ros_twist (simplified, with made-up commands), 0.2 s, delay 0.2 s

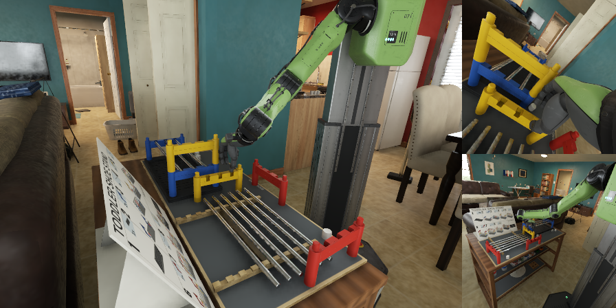R 313 -576 124, -16 -8 -98, -86 -49 18, 35, tips 15 22 125, 24 71 126, 6 71 125, -10 40 66. Base. Camera 1081 -553 441, -94 -2 -34, -3 100 3

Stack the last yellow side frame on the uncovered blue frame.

twist: {linear: {x: 0.001, y: 0.001, z: -0.005}, angular: {x: 0.00, y: 0.00, z: 0.00}}
gripper: {position: 0.034}
thumb: {thumb_x: 0.000, thumb_y: 0.000, thumb_z: 0.000}
index: {index_x: 0.000, index_y: 0.000, index_z: 0.000}
middle: {middle_x: 0.000, middle_y: 0.000, middle_z: 0.000}
ring: {ring_x: 0.000, ring_y: 0.000, ring_z: 0.000}
cmd_vel: {linear: {x: 0.000, y: 0.000}, angular: {z: 0.00}}
